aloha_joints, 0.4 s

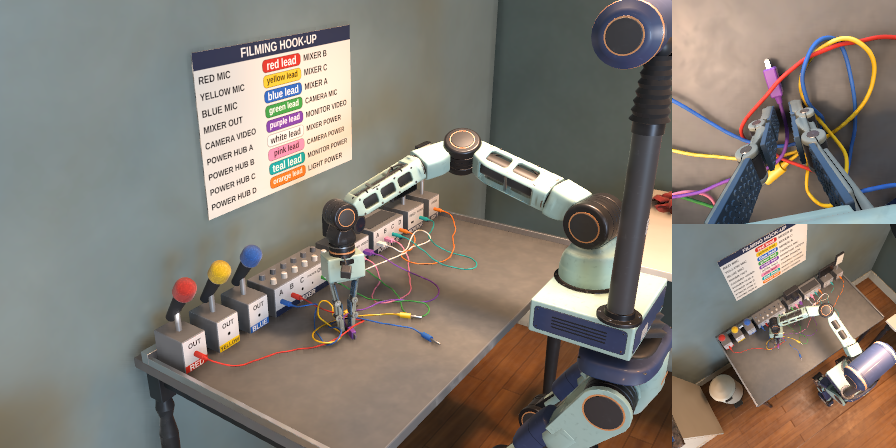R joints 8 72 66 83 -63 70 -83, 519 287 23, -7 5 -100, 53 85 0, 16. Torso joints 333. Base. Camera -370 1453 899, 57 -73 -39, -79 -61 -3
[0.147, 1.251, 1.159, 1.445, -1.091, 1.214, -1.454, 0.11, 0.333, 0.000, 0.000, 0.000]

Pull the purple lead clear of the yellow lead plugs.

[0.147, 1.252, 1.158, 1.445, -1.092, 1.213, -1.454, 0.01, 0.333, 0.000, 0.000, 0.000]
